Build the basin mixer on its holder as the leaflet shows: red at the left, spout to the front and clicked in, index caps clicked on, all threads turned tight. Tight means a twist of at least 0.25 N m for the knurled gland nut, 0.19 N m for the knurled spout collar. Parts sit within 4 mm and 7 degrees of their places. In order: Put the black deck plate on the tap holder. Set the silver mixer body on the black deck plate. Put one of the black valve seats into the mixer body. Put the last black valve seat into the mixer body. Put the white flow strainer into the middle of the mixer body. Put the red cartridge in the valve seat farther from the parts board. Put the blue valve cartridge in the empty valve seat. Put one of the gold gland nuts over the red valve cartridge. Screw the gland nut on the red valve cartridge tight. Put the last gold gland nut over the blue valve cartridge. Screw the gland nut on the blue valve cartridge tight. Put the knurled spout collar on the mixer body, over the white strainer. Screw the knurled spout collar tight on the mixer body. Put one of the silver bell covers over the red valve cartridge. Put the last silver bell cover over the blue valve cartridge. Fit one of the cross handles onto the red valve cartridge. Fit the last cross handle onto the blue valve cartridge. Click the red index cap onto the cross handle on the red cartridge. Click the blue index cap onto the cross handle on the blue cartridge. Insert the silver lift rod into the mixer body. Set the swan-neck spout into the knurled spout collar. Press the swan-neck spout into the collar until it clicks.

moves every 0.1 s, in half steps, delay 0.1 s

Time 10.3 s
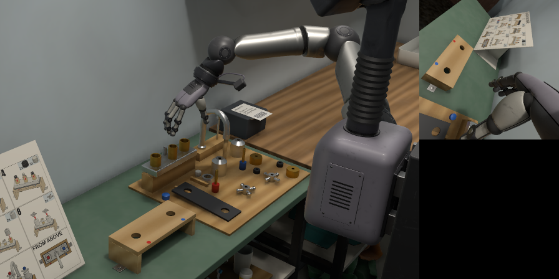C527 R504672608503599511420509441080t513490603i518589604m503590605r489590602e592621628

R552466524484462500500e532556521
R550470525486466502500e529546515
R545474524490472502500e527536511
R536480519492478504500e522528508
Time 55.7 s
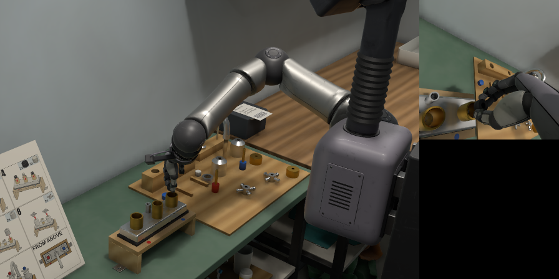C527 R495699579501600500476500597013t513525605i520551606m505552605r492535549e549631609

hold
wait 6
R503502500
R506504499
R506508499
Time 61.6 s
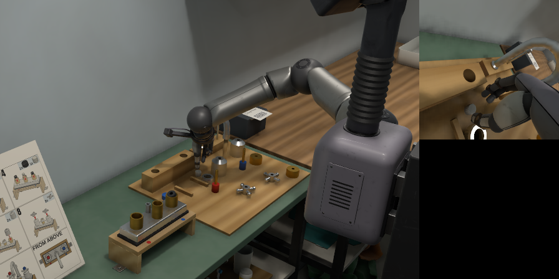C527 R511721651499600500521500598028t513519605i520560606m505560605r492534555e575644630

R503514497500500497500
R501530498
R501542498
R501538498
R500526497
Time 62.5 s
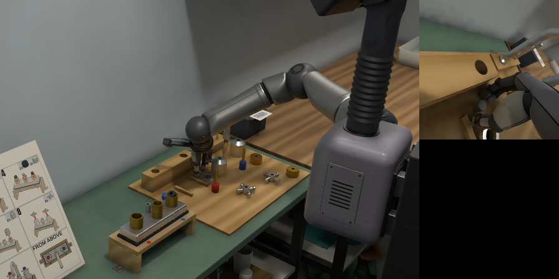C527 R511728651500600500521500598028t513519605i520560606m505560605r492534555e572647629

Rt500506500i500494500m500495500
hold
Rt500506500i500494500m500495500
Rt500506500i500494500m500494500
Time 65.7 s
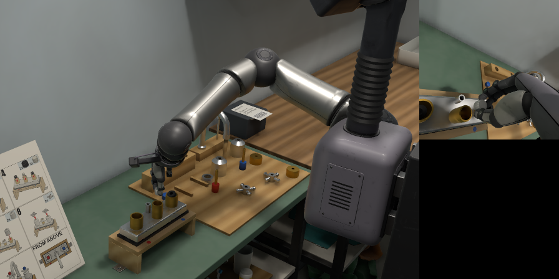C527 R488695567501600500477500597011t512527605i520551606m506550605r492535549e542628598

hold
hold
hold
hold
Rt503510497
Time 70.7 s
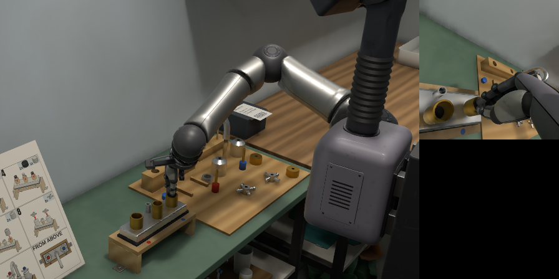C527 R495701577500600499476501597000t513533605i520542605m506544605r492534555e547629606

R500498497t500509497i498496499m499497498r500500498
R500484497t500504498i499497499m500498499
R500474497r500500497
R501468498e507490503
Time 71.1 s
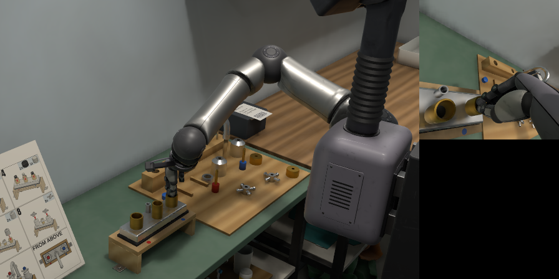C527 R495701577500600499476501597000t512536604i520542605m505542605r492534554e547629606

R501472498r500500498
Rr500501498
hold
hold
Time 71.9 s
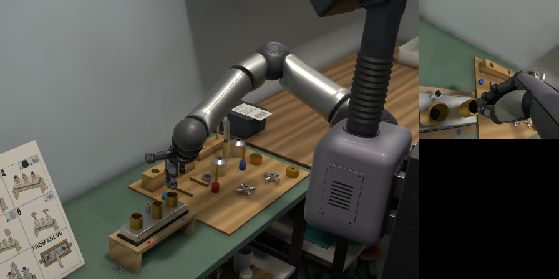C527 R495697578500600499477501597000t513535604i520541605m506542605r492535551e549627607

R545510585502508501500t500484501i501517501m501517501r500499504e558502559
R555522604502510501500t500485500i500516499m499515500r500500504e572510571
R562530614500510500500i499511499e583518575
R566534620500510500500r500500501
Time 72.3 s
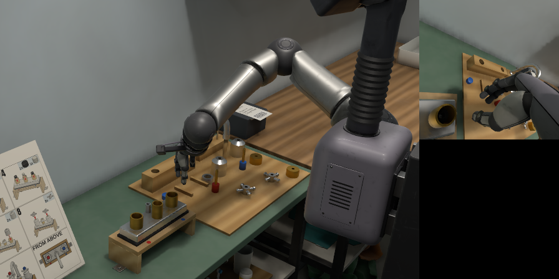C527 R502698591500600500481500598025t512520605i521557606m506559605r492534555e556627615

R567534621500510500500t500498500
R566534622501510498500
R566534620501510498500e595524548
R562532617501510498500
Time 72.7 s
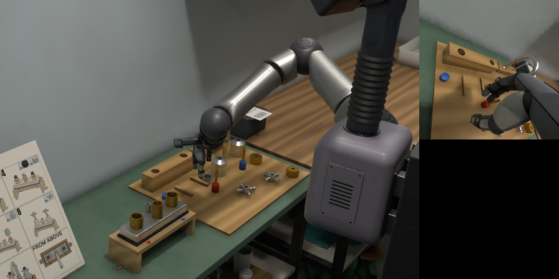C527 R512704610500600500486500599031t512517604i520561606m505561605r492534555e571629625

R560532610500510500500
R548528590502508501500
R537524566502508501500
R521516538
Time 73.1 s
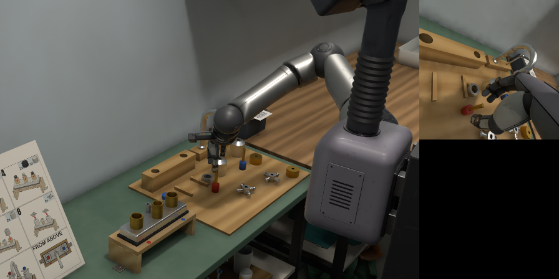C527 R521709627500600500491500600031t512517604i520561606m505561605r492534555e585633631

hold
R503502505
R502500501
hold
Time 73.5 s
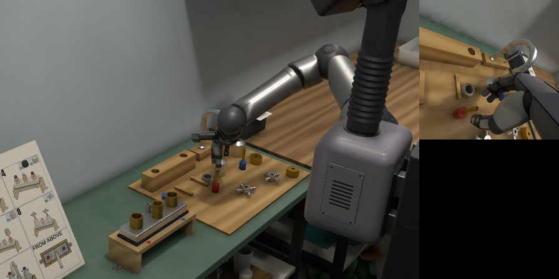C527 R523710631499600500493500600031t512517604i520561606m505561605r492534555e588634632

hold
R500520497
R500542497
R501566496
R503576497498500499500e474534500
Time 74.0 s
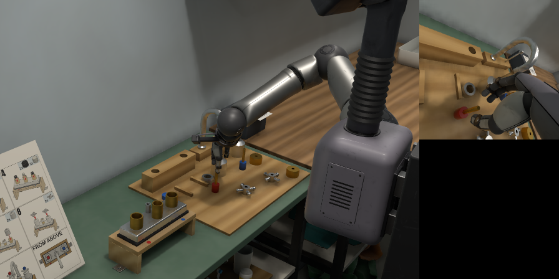C527 R523713631499600500493500600031t512517604i520561606m505561605r492534555e588635632

R503568497e477534500
R503554497
R501532496
R500516497
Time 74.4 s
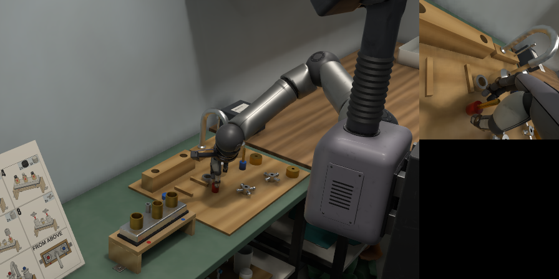C527 R523724631500600500493500600031t512517604i520561606m505561605r492534555e584639632

hold
hold
hold
Rt500505500i500495500m500496500
Rt500506500i500494500
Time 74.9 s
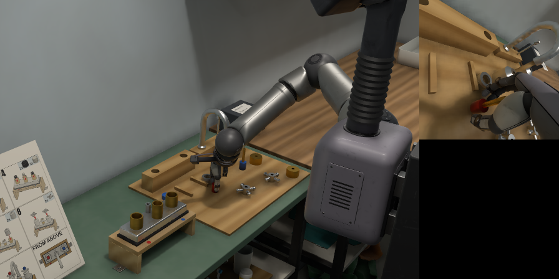C527 R523726631500600500493500600031t512517604i520561606m505561605r492534555e583640632

Ri500494500m500496500
Rt500505500i500494500m500496500
Rt500504500i500494500m500496500
Rt500504500i500494500m500496500
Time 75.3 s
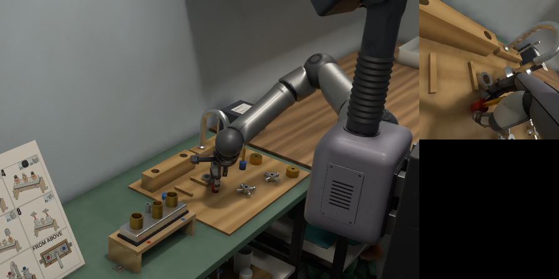C527 R523726630500600500493500600019t513523604i520555606m505556605r492534555e583640632

Rt500499500i500499499m500496500
Rm500496500
Rm500495500
Rt501505499i499497500m501500500
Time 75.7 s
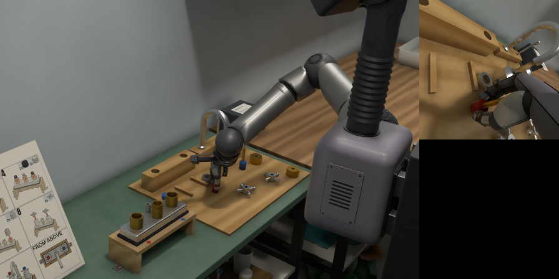C527 R523726630500600500493500600017t512523605i520552605m505552605r492534555e583640632

Rt501510498i499495500m500499499r500500498
Rt500508498i499497499m500501499
R501496498i500497499m500499499r500500497
R500480497501498498500i499496499m500498499
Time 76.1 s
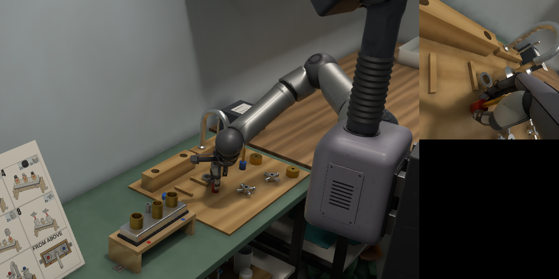C527 R523726630500600500493500600015t512524605i520552606m505552605r492534554e583640632

R495462493501496498500t501506499i499495499m500497499r500500498
R474448474500494500500r500500498
R449442451500490500500
R424444431500488500500e435478476
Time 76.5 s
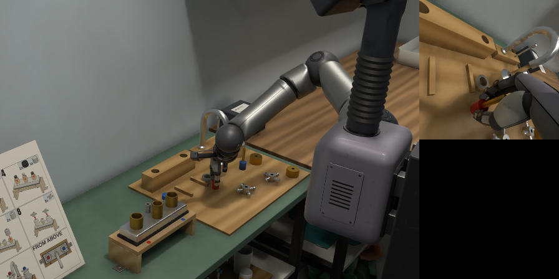C527 R522722630500600500491500600015t512524604i520552606m505552605r492534552e583638632

R410448417500486500500r500501499e417482466
R402452411500486500500e410484458
R403456407500486500500t501507498r500501499e408484452
R406456403500486500500t501508498i499495498r500501499e410484446
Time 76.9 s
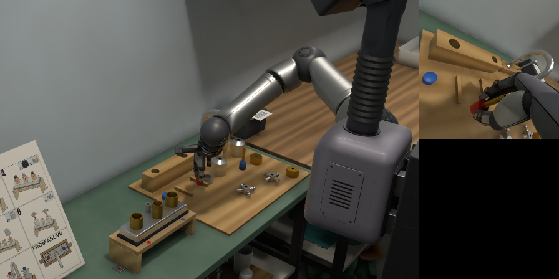C527 R510714619500600500485500599015t512524605i520552606m505552605r492535550e572635627

R409454399500486500500t501507498r500501498e414486441
R413454394499486502500t501508498e419488438
R420454389499486502500m500497499e423488433
R429454384499486502500t501509498i499494499e428488429
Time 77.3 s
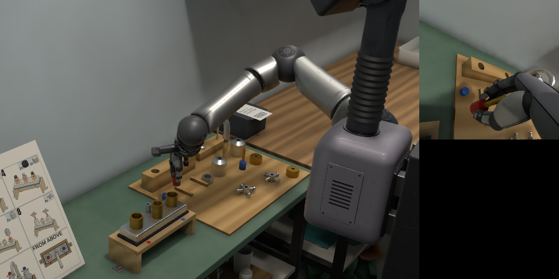C527 R495707604501600500477500597014t512524604i520552605m505552605r492536548e559632619

R439454379500486500500r500500499e434486426
R449454375500486500500t501508498e439488425
R458454371500486500500t501507498e445486422
R465456369500484500500e449488420
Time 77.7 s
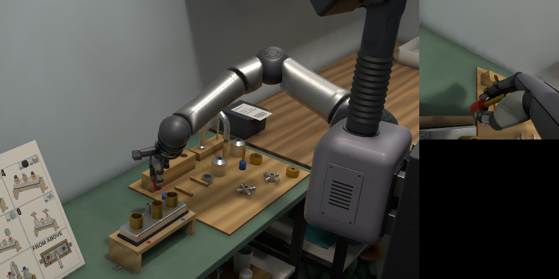C527 R485700586501600500470500595014t512525604i520552606m505552605r492536547e548630607

R470458368500484500500t501506499i500495498m500498499r500500501e453492418
R476468370500486500500
R479482380499486502500
R484504408i499496499
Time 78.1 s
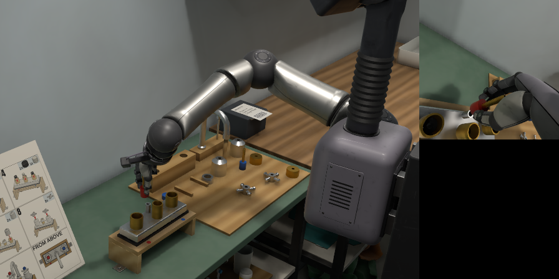C527 R479694566501600500463500593015t512524605i520551606m505551605r492536548e540629595

R491522441
R497524472
hold
R500506497
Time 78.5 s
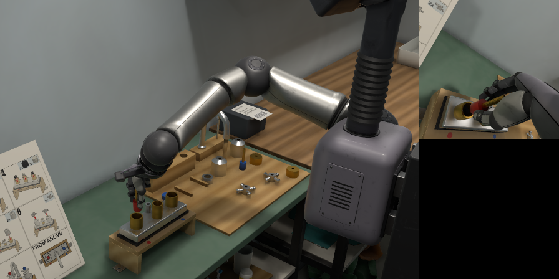C527 R477695554500600499459501591015t512524605i520551606m505552605r492536548e536630586

hold
hold
hold
R502500501501500506500
R503502503500500510500
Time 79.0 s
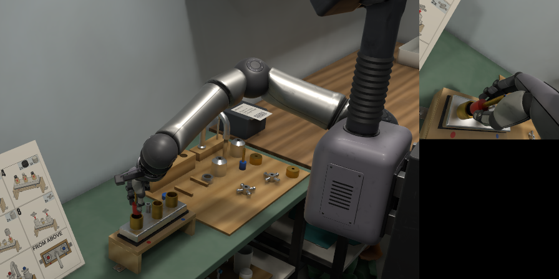C527 R477696553500600499459501591015t512524605i520551606m505552605r492536548e536631586

R503508503500500510500
R504514501
R503518500e499514507
R501520498
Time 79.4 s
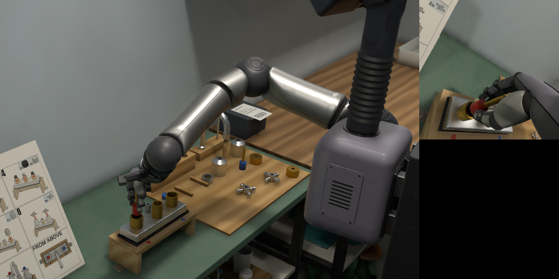C527 R477698554496600499459499591015t512524605i520551606m505552605r492536548e536630587

R501516498
hold
R501502498
hold
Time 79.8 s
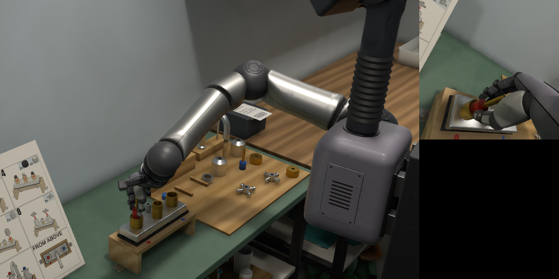C527 R477700554495600499459499591015t512524605i520551606m505552605r492536548e536633587

hold
R501504498
R501510498
R501512498
Rt501505499i499497499m500499500
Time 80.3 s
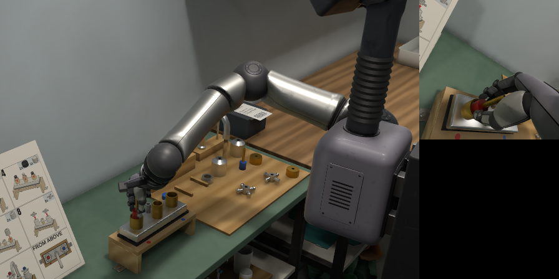C527 R477701554495600499459499591015t512524605i520551606m505552605r492536548e536633587

Rt500502500i500499500
Rt500499500i500501500m500501500
Rt500498500i500502500m500502500
Rt500497500i500503500m500504500
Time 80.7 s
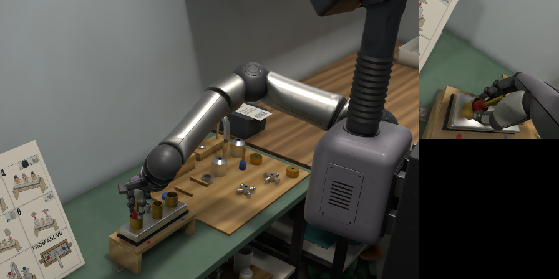C527 R477702554495600499459499591017t512523605i520552606m505552605r492536548e535633587

Rt500496500i500505500m500505500
Rt500495500i500508500m500507500r500499503
Rr500498505
Rt501498499i500503499r500498505
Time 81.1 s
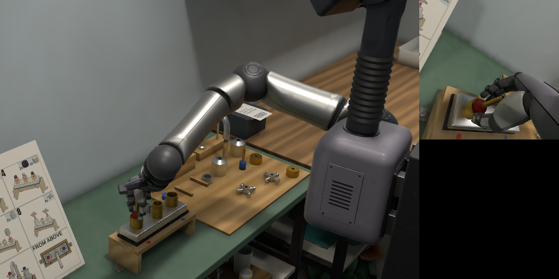C527 R477702554495600499459499591027t512519605i520559606m505559605r492535550e535633587

Rr500499504
hold
Rr500500502
R500496500
R502480501t500501500
R507464508t500500501i500501500
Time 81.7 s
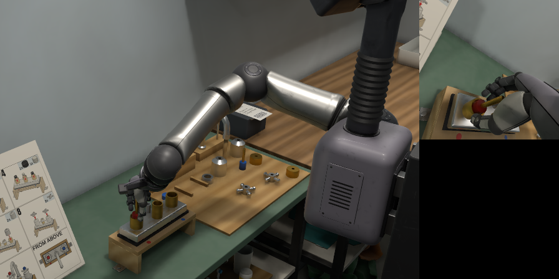C527 R477702554495600499459499591030t513517604i520560605m505561605r492534555e535633587

R526460534
R547466566500498500500e542470572
R564480595e559474599
R575488611500498497500e571478606
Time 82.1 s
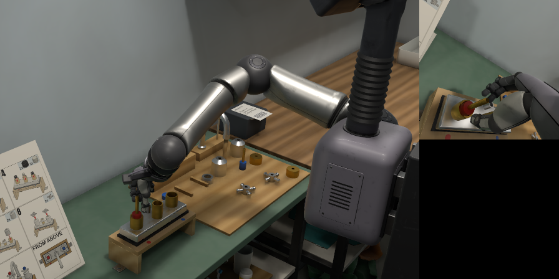C527 R480697558495600499459499591031t513517605i520561605m505561605r492534555e538629592

R581496616e581480604
R582498618e591484601
R582498615501498498500e598488595
R582498618501498498500e608492589
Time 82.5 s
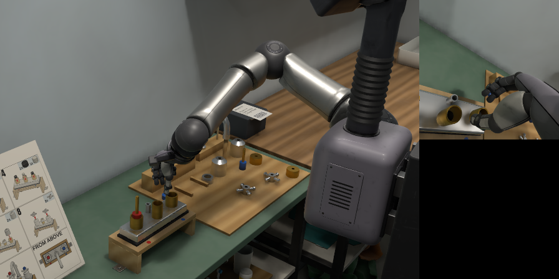C527 R492696576496600499458499591031t513517605i520561605m505561605r492534555e550626608

R580498618503498497500e614500584
R578498620
R578500620501498496500
R576500620
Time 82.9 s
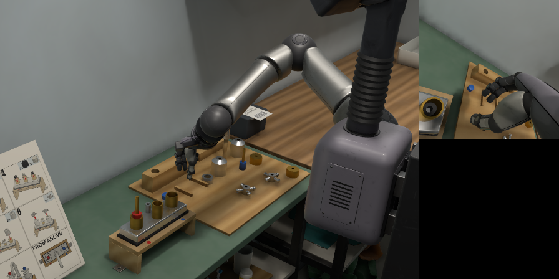C527 R504696595497600500457499590031t513517605i520561605m505561605r492534555e568625622

R576500620501498498500
R574498621501498498500
R573498620501498498500e643544530
R571498622501498498500
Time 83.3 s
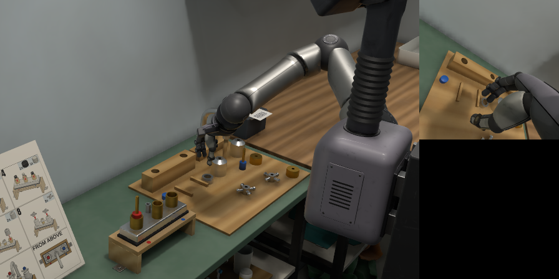C527 R516696614498600500455499590031t513517605i520561605m505561605r492534555e589628631

R570500623501498498500
R569500625501498498500
R568500626
R566500625501498498500
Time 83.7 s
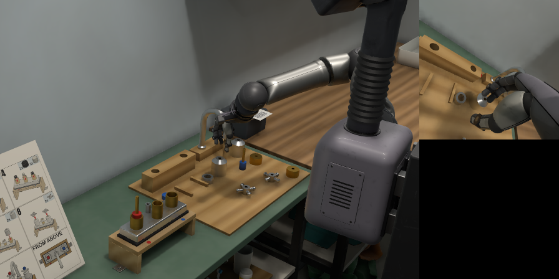C527 R527696634499600500454500589031t513517605i520561605m505561605r492534555e610636633

R566506625503498497500
R564516621
R557542605
R546566583
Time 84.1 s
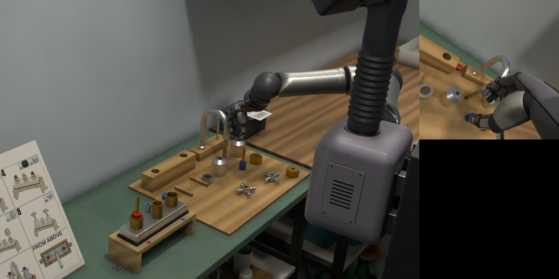C527 R537696654499600500453500588031t513517605i520561605m505561605r492534555e624645630

R531574554
R516566528
R507544511
hold
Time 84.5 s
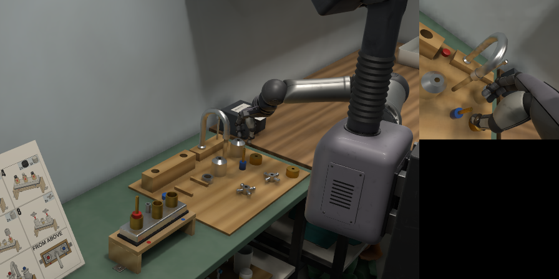C527 R543707665500600500453500588031t513517605i520561605m505561605r492534555e628649629

R500508500
hold
hold
hold
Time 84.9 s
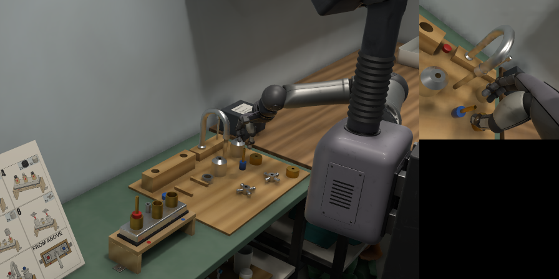C527 R543710665500600501453499588031t513517605i520561605m505561605r492534555e627649629

hold
hold
R497498497
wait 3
R500512497
R500528497
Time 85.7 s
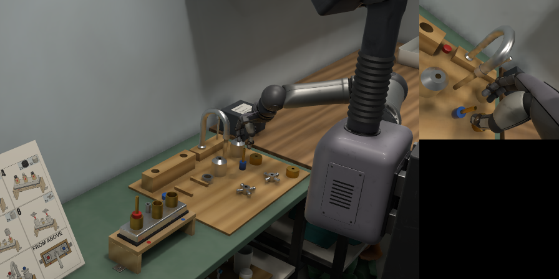C527 R543710665500600501453499588031t513517605i520561605m505561605r492534555e627649629

R500548497500498500500
R500562497
R500564497
R500560497
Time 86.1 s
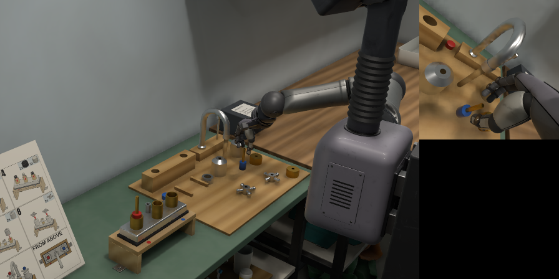C527 R543716665500600500453500588031t513517605i520561605m505561605r492534555e625648630

R500548497498500499500
R500538497
hold
hold
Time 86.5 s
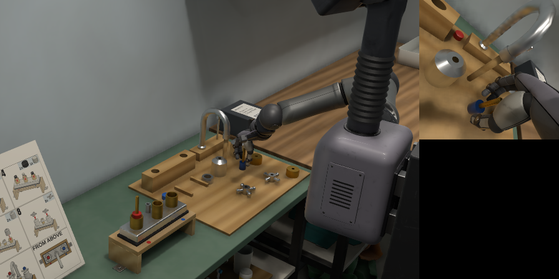C527 R543724665500600500453500588031t513517605i520561605m505561605r492534555e621647631

hold
hold
Rt500506499i500497500m500496500
Rt500507499i500496500m500495500
